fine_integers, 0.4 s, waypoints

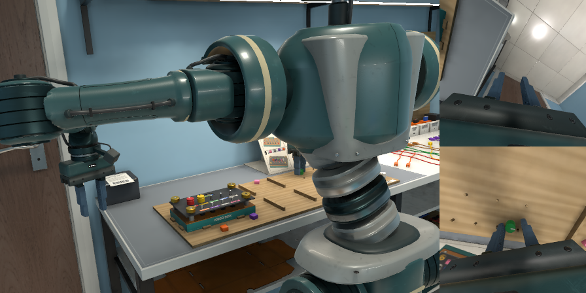R 514 -321 25, 0 1 -100, -41 91 0, 34. L 358 435 124, -1 0 -100, -31 95 0, 35. Base. Camera -488 539 448, 86 -45 -24, -48 -88 -6
51351,-32140,2537,-6501,30704,82,3405,35753,43495,12425,4870,-30987,-21,3463,0,0,0

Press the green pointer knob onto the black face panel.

51384,-32157,2491,-6502,30704,70,6,35767,43499,12420,4871,-30989,-22,3463,-9,0,0
